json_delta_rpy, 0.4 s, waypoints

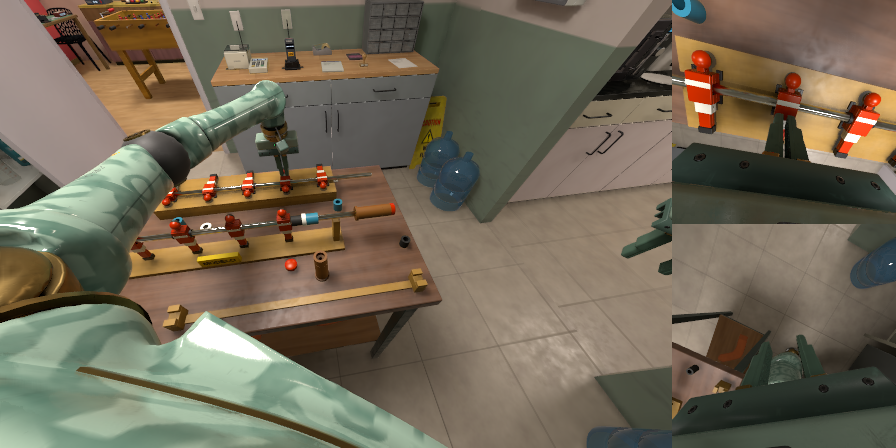R 507 -345 212, 18 -5 -98, -28 -96 0, 35. L 577 426 85, 0 0 -100, -56 83 0, 5. Base. Head 25 50. Camera 124 33 523, 58 27 -77, 43 -91 0

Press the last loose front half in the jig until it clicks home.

{"right": {"position": {"x": 0.0, "y": 0.1, "z": 0.1}}, "left": {"position": {"x": -13.4, "y": -8.4, "z": -10.5}, "rotation": {"roll": -0.1, "pitch": 0.1, "yaw": -0.2}, "grip": 0.07}, "base": {"forward": -0.1, "left": 0.0, "turn_left": 0.0}, "head": {"pan": -0.1, "tilt": 0.0}}
